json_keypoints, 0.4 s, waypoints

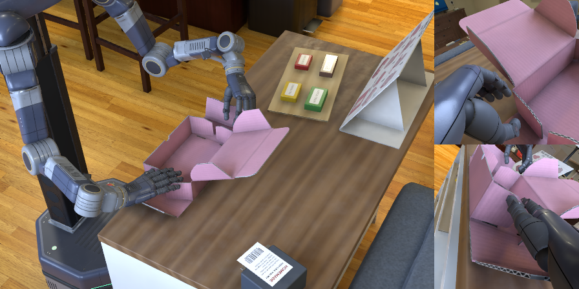R 495 -230 2, 14 37 -92, 37 84 39, 30, tips 55 104 75, 27 144 96, 4 153 102, -18 144 97, -40 123 85. L 575 100 83, -3 -49 -87, -86 46 -22, 39, tips 16 -26 123, 21 -78 125, 4 -83 125, -12 -86 122, -27 -87 109. Base. Camera 1286 -1171 1320, -38 63 -68, 87 48 -4
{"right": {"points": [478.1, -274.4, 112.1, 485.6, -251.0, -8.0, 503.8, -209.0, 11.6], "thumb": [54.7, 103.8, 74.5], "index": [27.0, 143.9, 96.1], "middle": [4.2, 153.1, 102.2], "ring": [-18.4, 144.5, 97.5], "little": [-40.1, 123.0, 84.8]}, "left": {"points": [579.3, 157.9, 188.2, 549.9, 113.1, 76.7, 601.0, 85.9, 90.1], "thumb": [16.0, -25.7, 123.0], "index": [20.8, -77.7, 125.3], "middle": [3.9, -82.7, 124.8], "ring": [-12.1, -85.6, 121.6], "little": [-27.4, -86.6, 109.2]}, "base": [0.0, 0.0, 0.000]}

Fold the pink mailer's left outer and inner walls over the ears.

{"right": {"points": [479.5, -270.4, 107.8, 484.8, -248.1, -12.3, 501.8, -208.0, 5.1], "thumb": [57.9, 103.6, 74.4], "index": [29.1, 139.9, 100.5], "middle": [4.2, 152.5, 102.3], "ring": [-21.2, 140.9, 101.3], "little": [-37.8, 122.1, 86.4]}, "left": {"points": [569.7, 155.0, 230.0, 527.2, 149.5, 111.0, 578.2, 88.8, 122.6], "thumb": [15.2, -9.1, 124.5], "index": [20.8, -84.4, 125.7], "middle": [3.9, -84.4, 125.2], "ring": [-12.1, -84.8, 121.7], "little": [-27.9, -86.4, 108.8]}, "base": [-0.3, 0.1, 0.000]}
